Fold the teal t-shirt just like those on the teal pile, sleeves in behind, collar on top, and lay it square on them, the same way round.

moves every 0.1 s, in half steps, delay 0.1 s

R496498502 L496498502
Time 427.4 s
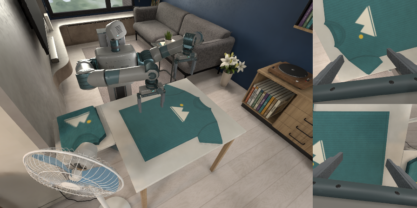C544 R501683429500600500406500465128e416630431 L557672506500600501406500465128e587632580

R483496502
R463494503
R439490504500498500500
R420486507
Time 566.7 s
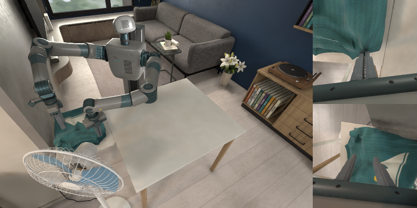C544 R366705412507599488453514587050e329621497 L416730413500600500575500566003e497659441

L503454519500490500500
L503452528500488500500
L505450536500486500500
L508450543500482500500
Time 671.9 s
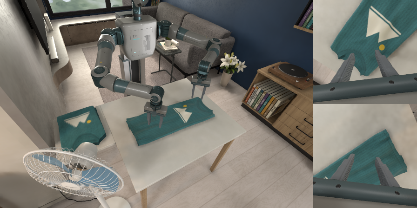C544 R507709419499600503404498527062e428638449 L587709487502600497404503527060e620640567

R566504541504464500500e570500509 L409506519496464500500e486514476
R568506542504462498500 L406506519496462500503
R568508542504462498500 L408508518496462502500
R566512541502464499500 L411510514496464502500
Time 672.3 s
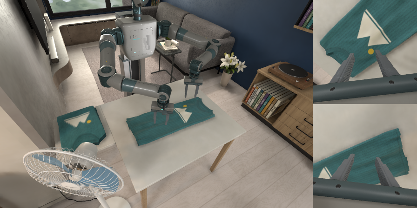C544 R517710424498600505400497508062e437638450 L573710490503600495400504508063e619641564

R563514540502466499500 L416514511496468502500
R559514537502470499503 L422514506498470501500
R557514536502472499500 L429514498499472503500
R554516535502474499500 L434516493499474503500
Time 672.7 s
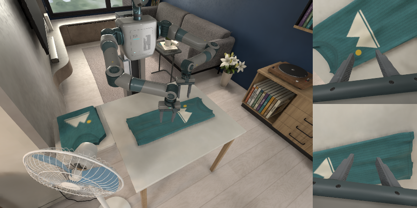C544 R528713430497600506401498489065e447639452 L560712491504600494401503489063e615644559

R551518535501476497500 L439518486499476503500
R551520535501478497500 L440522483499478503500
R551522535499480498500 L441524481499478503500e465518457
R551526535499480498500 L441528481499480503500e463520458
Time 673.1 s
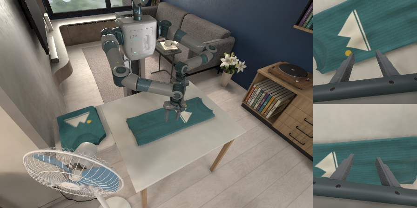C544 R536716436497600506403499476065e456641455 L551716489503600494403502476063e610648553

R550530537499480498500 L443530480498480501500e461524459
R547534535501480497500 L447532480498482501500
R544536534501482497500 L448534482498482501500
R540536529501484497500 L455536482498484501500
